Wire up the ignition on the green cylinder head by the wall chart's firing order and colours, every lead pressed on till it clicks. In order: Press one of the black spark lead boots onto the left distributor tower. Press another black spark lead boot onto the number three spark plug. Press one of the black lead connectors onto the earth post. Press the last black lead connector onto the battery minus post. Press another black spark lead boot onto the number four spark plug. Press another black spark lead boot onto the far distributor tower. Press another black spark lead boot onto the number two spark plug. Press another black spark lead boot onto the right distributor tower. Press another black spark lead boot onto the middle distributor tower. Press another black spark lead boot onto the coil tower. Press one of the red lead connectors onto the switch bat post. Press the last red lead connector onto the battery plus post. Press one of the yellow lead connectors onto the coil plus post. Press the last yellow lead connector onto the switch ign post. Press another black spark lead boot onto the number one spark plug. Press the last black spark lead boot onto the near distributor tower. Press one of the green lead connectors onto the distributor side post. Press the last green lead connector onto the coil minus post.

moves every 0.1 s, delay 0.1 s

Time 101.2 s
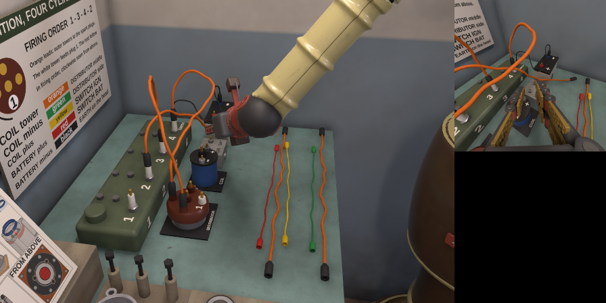C534 R496630470476559577596500529026e587515423

R538501515480543500500
R532502514481544503500
R528504514483545506500
R523505514485545508500
R520506514488546509500
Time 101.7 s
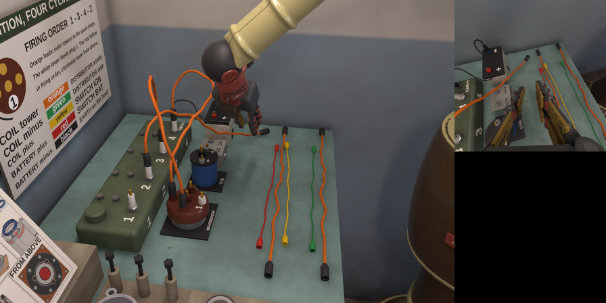C534 R514632478525583550589501454026e581512435

R517506514490546510500
R514506515492546511500
R511506515495546511500
R509507516497546511500
R507507516499546511500
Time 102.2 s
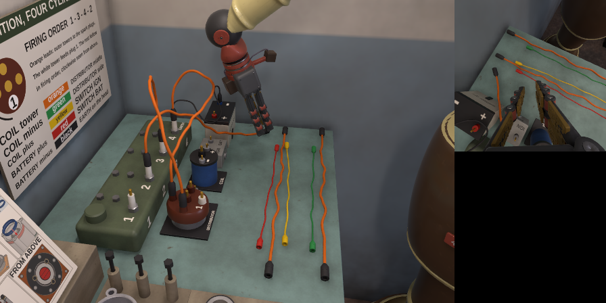C534 R522636485533594509526500403026e583512452

R505507517501546510500
R504507518502546509500
R504508518503546508500
R503507519505546507500
R502507520506546506500
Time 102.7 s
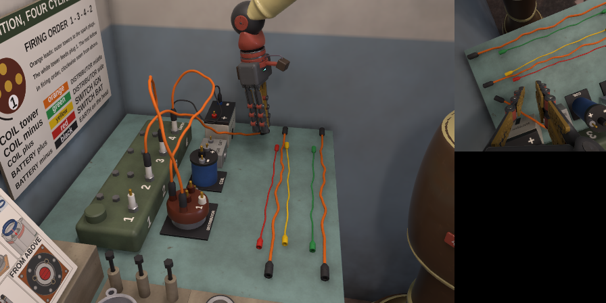C534 R524641494515598490444500417026e590511462

R501507520506546505500
R501507521507547503500
R502507521507547502500
R502507522507546501500
R503507523507546500500
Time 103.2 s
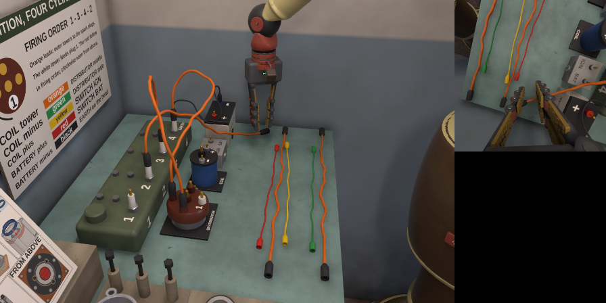C534 R524646505501600496401501489026e594511466

R503506523506544499500
R503506521506541498500
R503506518505535498500
R502505514504528498500
R502504510503520499500
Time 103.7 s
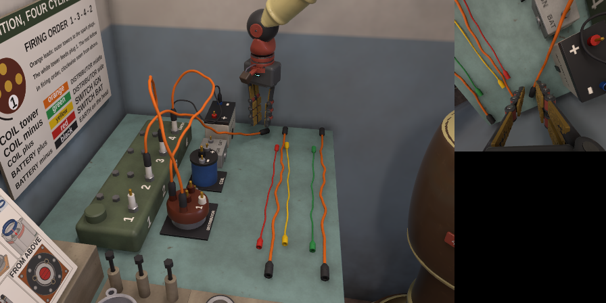C534 R525651518505600505424501565026e590516470

R502505508502513499500
R503506504501507499500
R502505502
hold
R501500500
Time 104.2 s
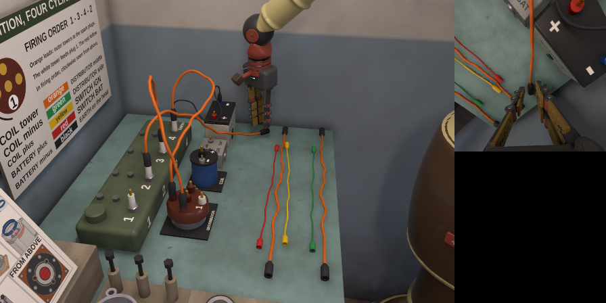C534 R525654520508599506436500577026e589519472

hold
hold
Re501505499
hold
hold
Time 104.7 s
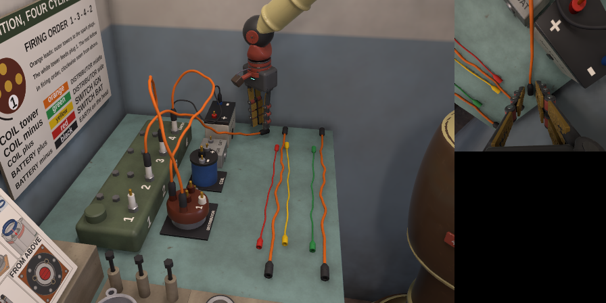C534 R525654521508599506436500577026e589519471

R502504500500501500500
R503511501
R503515502500501500500
R502514502
R502510501
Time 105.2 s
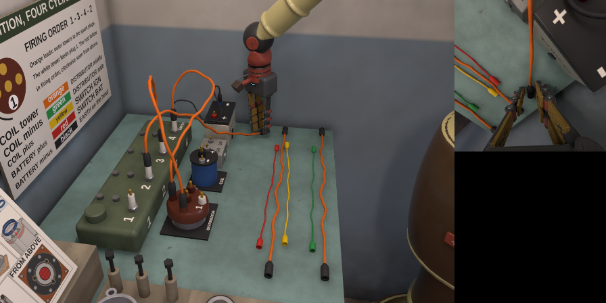C534 R526659521508599506437500578026e588522472

R502506500
hold
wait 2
R502499500500500500484
hold
hold
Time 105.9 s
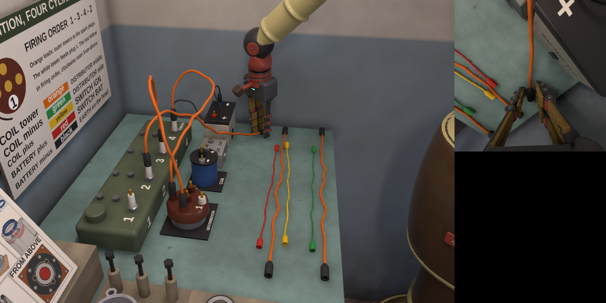C534 R526662521508599506437500578026e587524473

hold
hold
hold
hold
hold
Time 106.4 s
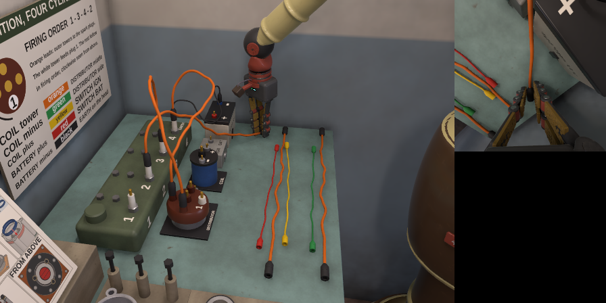C534 R526662521508599506437500578016e587524473

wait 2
R501493499
R500488498499500501500
R497485491497500505500
R493487481494501508500
R488487468490502513500
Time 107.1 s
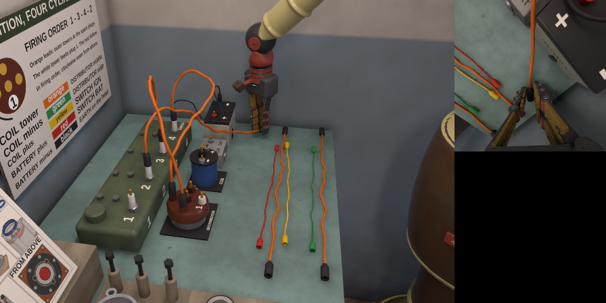C534 R525658519504600504437499578016e589521472

R484487458486502517500
R482484453484502519500
R480483451484503519500
R479481450484504520500
R479479449485504520500
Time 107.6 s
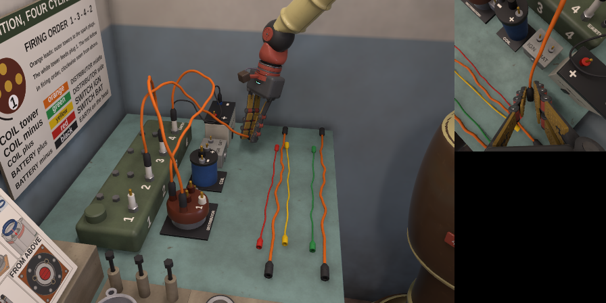C534 R515652496474595481441500581016e596514467

R480478450486503520500
R479477450486503520500
R478479450486504521500
R476480450486505521500
R475483450486505522500
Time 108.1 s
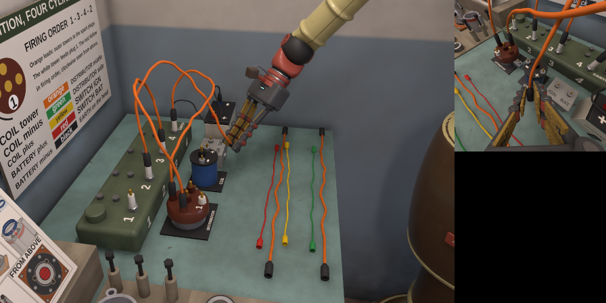C534 R503641470442573464447500585016e606515458

R473485451487505522500
R473488454488506522500
R473490458489507522500
R477494465491507519500
R481496473493507516500
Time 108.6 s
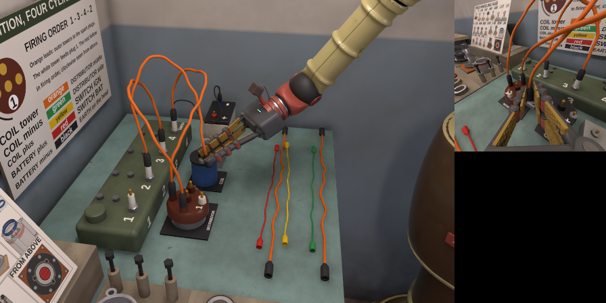C534 R488636446417538460457500590016e607526449

R485498480495505511500
R489501485497503508500
R493502491
R497503496
R499502499
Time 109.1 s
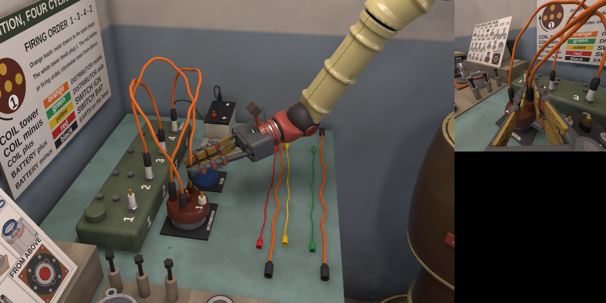C534 R481637438410523464463500593016e600534446

hold
hold
R501498499
hold
hold
hold
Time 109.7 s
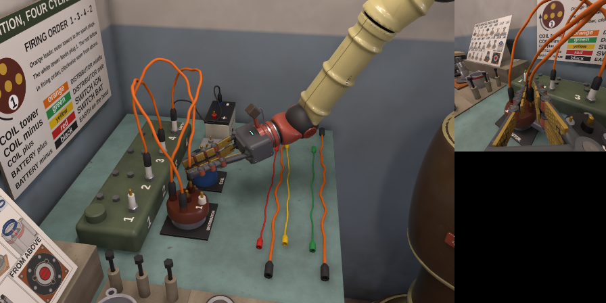C534 R481638437410523464463500593016e599535446

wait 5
R501500500
R501503500500500501500
R501504500
R502505500
R502503500501500500500
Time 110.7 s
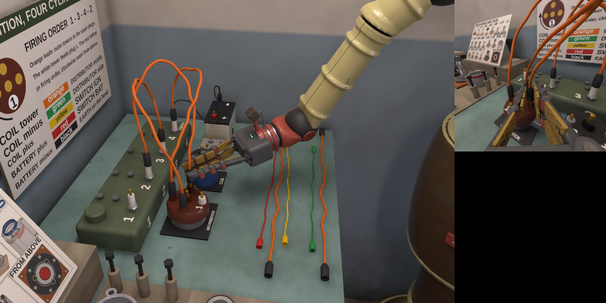C534 R481640437410522464463499593016e598536446

R502504500
R502506500
R503508500500501498500
R503509500
R504510500501500498500
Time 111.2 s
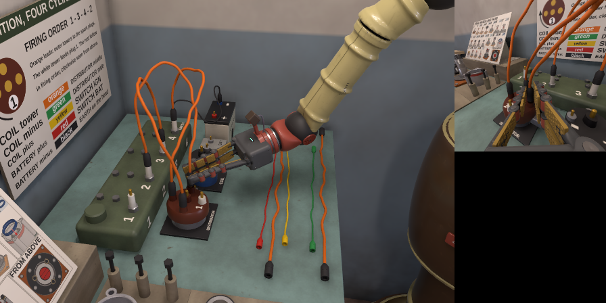C534 R481642438409522464463499593016e597538446

Re473488507
hold
R503502500
R502499500500500500500
R501497500
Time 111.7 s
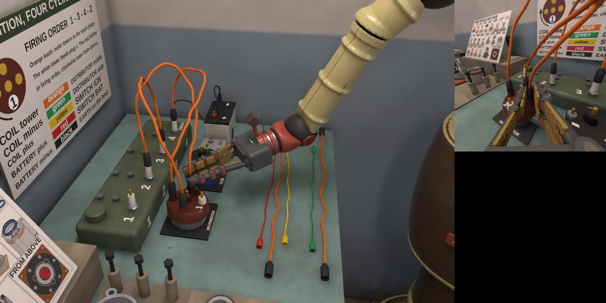C534 R481643437410523464463499593016e595538447

R501496500
R501496500500500501500
Re476487506
hold
Re480488505
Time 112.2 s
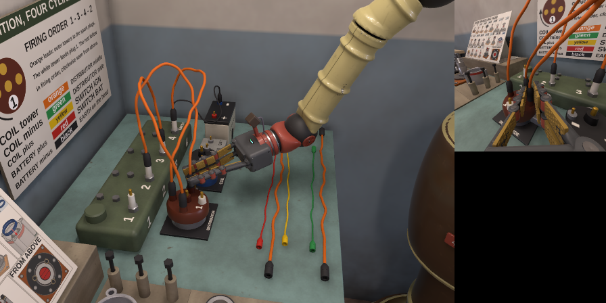C534 R481643438410522464463499593016e595537447

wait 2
R501498500500500500500
R502499500500500500510
R502500500500500500506
hold
Re493498500
hold
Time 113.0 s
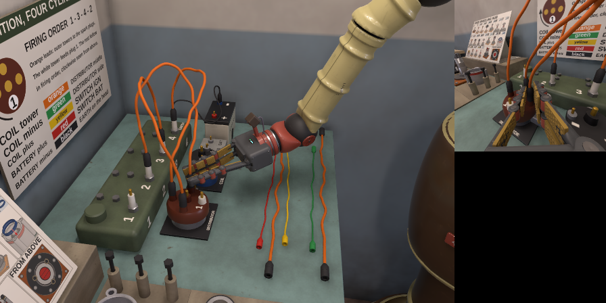C534 R481643438410522464462499593016e594537447

hold
R503498500
R507495502
R512493503
R517493503501498499500
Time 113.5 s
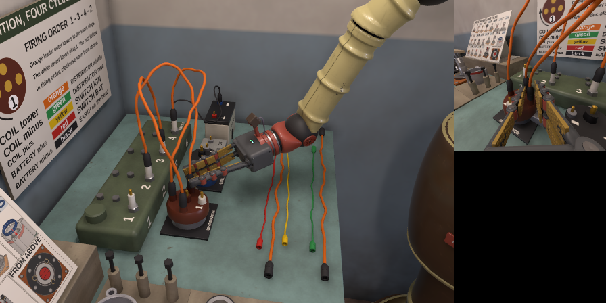C534 R482643438410523464463499593022e595535448

R521495500502494496500
R523498492504485492500
R526502483507476488504
R529507477511468485500
R531510474515463484500
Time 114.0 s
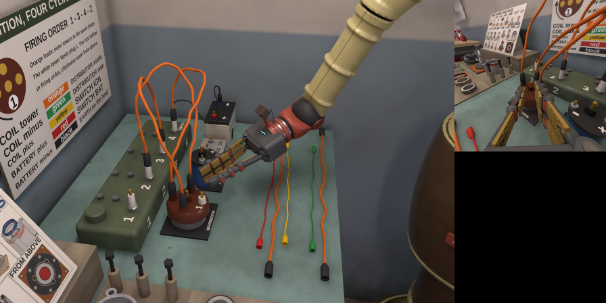C534 R492642435421534449445499584022e597528451

R531510474518460485500
R530509475519458487500
R527508479520457491500
R524508482521456494500
R521506484521455498500
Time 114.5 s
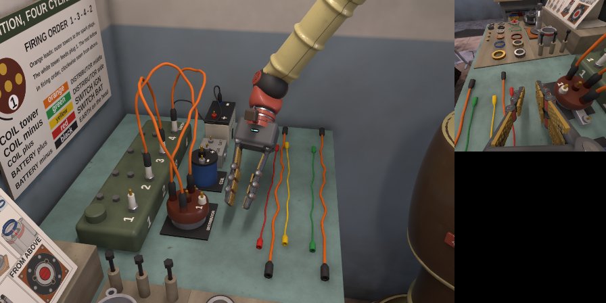C534 R507648422479567429404499527026e586520451

R518504485520455501500
R516502487518455504500
R513502490516454506500
R510501491514454509500
R508501491513454511500
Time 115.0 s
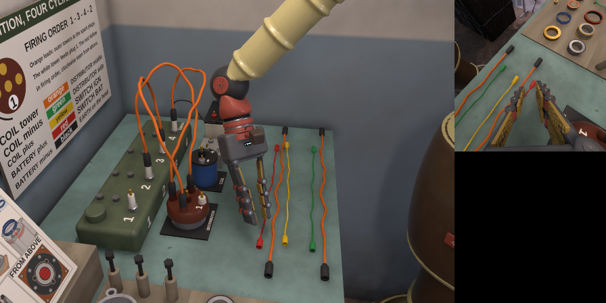C534 R516651415524588459414499448026e577519436

R508500491510453512500
R507499491508453513500
R505499491505453513500
R504499490502453513500
R503499488500453512500
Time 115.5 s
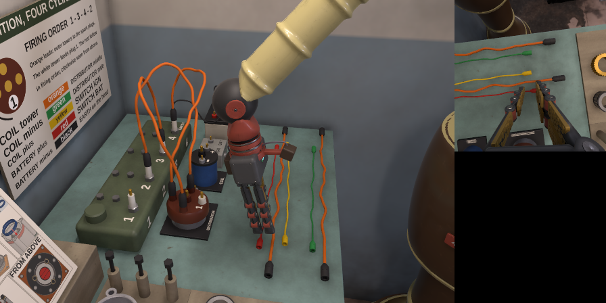C534 R519652411521598496483499402026e582513422

R502498487498453512500
R502497485496453510500
R503497483495454509500
R503496481494455507500
R504497481493457506500
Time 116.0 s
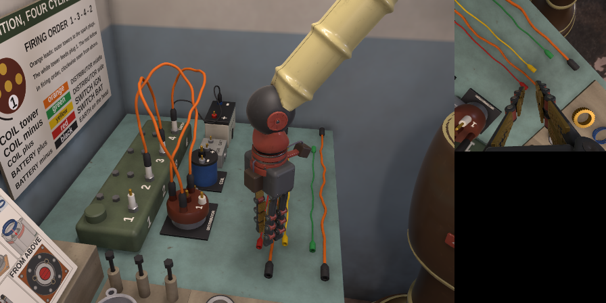C534 R520652403501600501564500423026e592508417

R503497482493463504500
R503498485494470502500
R502500488496477501500
R502502491497484501500
R502504494498491501500
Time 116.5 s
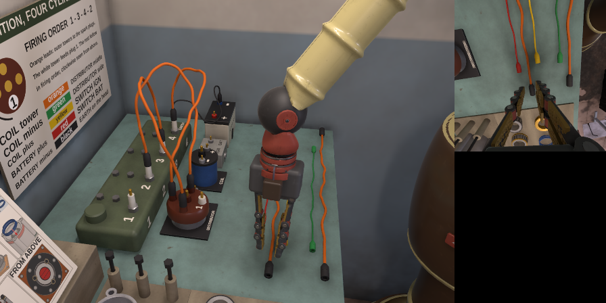C534 R521652395498599490597500475026e594507416

R502504497
R501503499
Re483494496
hold
hold
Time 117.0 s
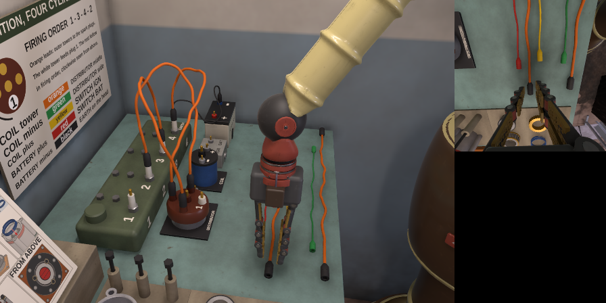C534 R521654393498599488598500483026e592508416

R502499500
hold
R502499500
R501504500
R501511500
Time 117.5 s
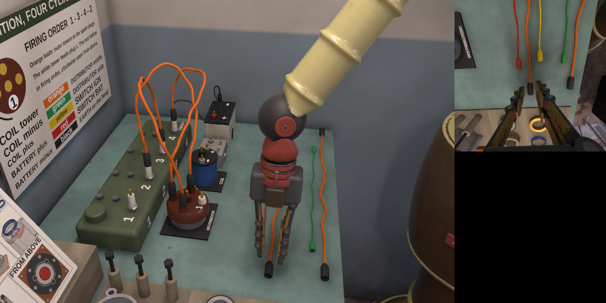C534 R521654393498599488598500483026e592508416

R502515499
R501514498499500500500
R501510498
R501507499
hold
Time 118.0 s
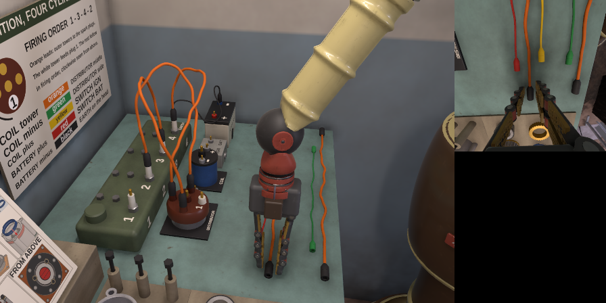C534 R521661392498599487598499483026e589512415

Re487497496
R502500500500500500484
hold
hold
hold
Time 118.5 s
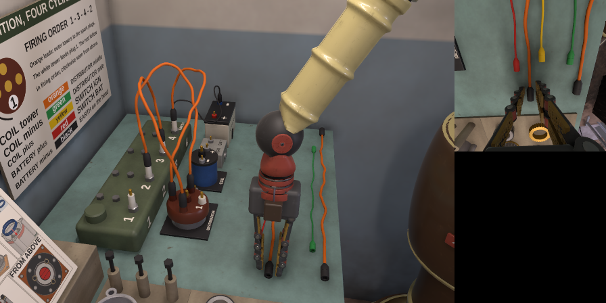C534 R521662392499599487598499483026e587512415

hold
hold
hold
hold
hold
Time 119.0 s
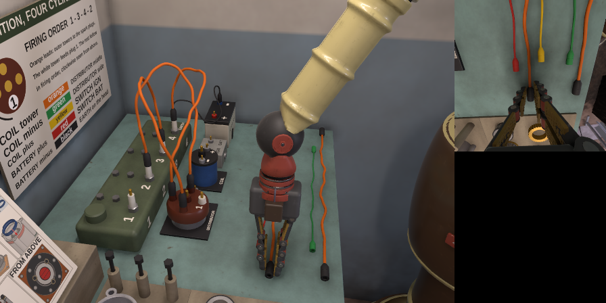C534 R521662392499599487598499483016e587512415

hold
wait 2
R500495500
R500490501501500500500
R500487505504497500500
R499488510508492499500
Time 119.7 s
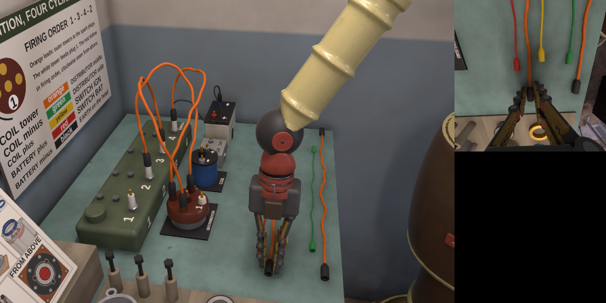C534 R521660392499599488599499483016e588511415

R497491515513487499500
R494493519517483499500
R491491522520480501500
R490490524522479503500
R488487524522479505500
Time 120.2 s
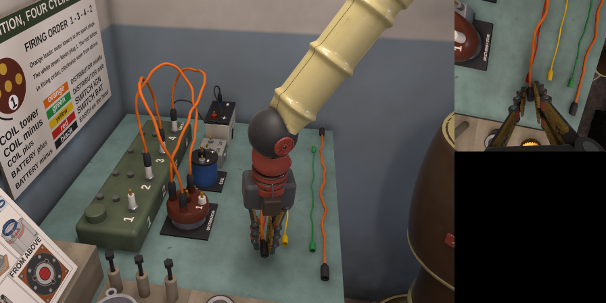C534 R517656402499599514599499511016e587510411

R486485523522479506500
R484483522521479507500
R483483522521480509500
R482482521521480511500
R481480519520479513500
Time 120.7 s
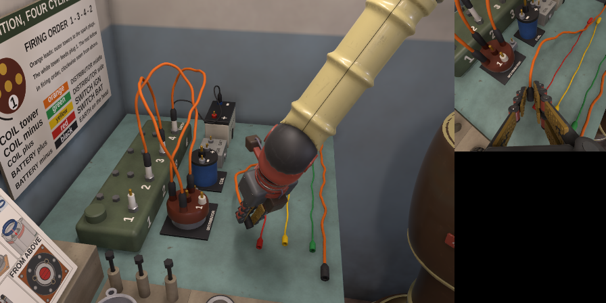C534 R509649414477586545588499547016e590510406

R480479517519479514500
R479479516518480515500
R479479514517480516500
R479480513516480517500
R479481512514479519500
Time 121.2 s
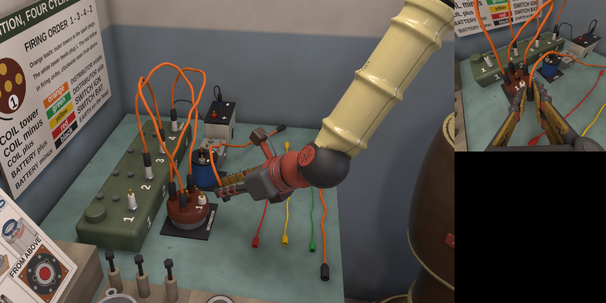C534 R498639423440559554566499575016e599514408

R478484509513479519500
R479490506511480519500
R480495504508481518500
R484499502506483515500
R487501501504486512500
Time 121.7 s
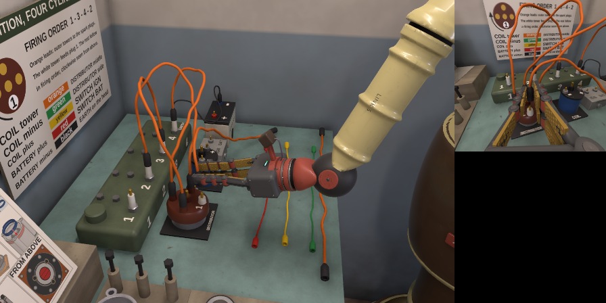C534 R486634427410526536537499593016e603527415

R490504501503491509500
R492505501502494506500
R495504501
R497502501
R499501501500499501500
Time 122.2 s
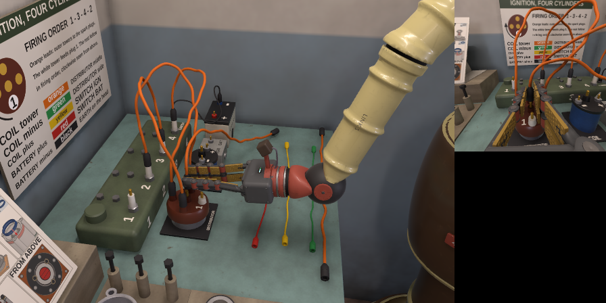C534 R480637427404514525525498597016e597535419

hold
R501499500500500500500
hold
hold
hold
